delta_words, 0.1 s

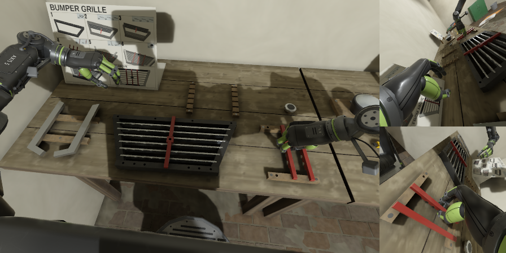R 321 516 273, 2 98 21, -100 0 9, 7, tips 15 36 124, 24 58 125, 6 58 125, -10 40 63, -21 39 57. L -281 425 484, 42 91 2, -91 42 -6, 39, tips 15 -20 124, 24 -74 125, 7 -74 125, -10 -40 66, -22 -39 59. Base. Head 6 55. Camera 543, 0 82 57, 100 0 0

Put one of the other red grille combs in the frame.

R right 0 close 7t501515495i499492497m499493497r500500497l501501498 L right 0t500500500i500500500m500501500r500500500l500500500 B500500500
